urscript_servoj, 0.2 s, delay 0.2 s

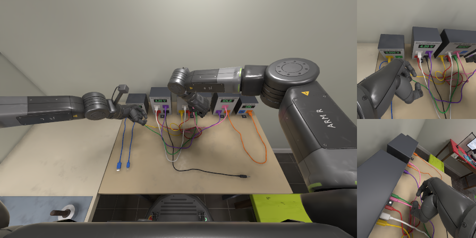R joints 95 10 -108 79 -97 104 -14, 499 -94 904, 10 6 -99, -10 -99 -7, 6, tips 18 32 106, 18 62 108, 6 44 70, -10 41 61, -22 40 56. L joints 104 58 -124 117 -111 31 -82, 442 147 913, -16 -66 -74, -92 -16 34, 8, tips 18 -30 107, 18 -64 108, 7 -43 74, -10 -40 66, -21 -39 59. Torso joints 300. Base. Head 0 50. Camera 86 2 1384, 61 0 -79, 0 -100 0
servoj([1.6530, 0.1804, -1.8835, 1.3873, -1.6982, 1.8135, -0.2421]) # right
rq_move(239) # right
set_thumb([0.018, 0.032, 0.106]) # right
set_index([0.018, 0.062, 0.108]) # right
set_middle([0.006, 0.044, 0.070]) # right
set_ring([-0.010, 0.041, 0.061]) # right
set_little([-0.022, 0.040, 0.056]) # right
servoj([1.8148, 1.0116, -2.1555, 2.0397, -1.9354, 0.5381, -1.4289]) # left
rq_move(234) # left
set_thumb([0.018, -0.030, 0.107]) # left
set_index([0.018, -0.064, 0.108]) # left
set_middle([0.007, -0.043, 0.074]) # left
set_ring([-0.010, -0.040, 0.066]) # left
set_little([-0.021, -0.039, 0.059]) # left
set_torso([0.300])
set_base([0.000, 0.000, 0.0000])
set_head([0.0012, 0.8731])

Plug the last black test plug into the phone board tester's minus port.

servoj([1.7134, 0.2576, -1.9420, 1.5461, -1.4889, 1.8153, 0.1178]) # right
rq_move(241) # right
set_index([0.018, 0.061, 0.108]) # right
set_middle([0.006, 0.044, 0.074]) # right
set_ring([-0.010, 0.041, 0.065]) # right
set_little([-0.022, 0.040, 0.058]) # right
servoj([1.8134, 1.0110, -2.1563, 2.0384, -1.9361, 0.5370, -1.4290]) # left
set_thumb([0.017, -0.030, 0.106]) # left
set_index([0.017, -0.064, 0.108]) # left
set_middle([0.007, -0.043, 0.073]) # left
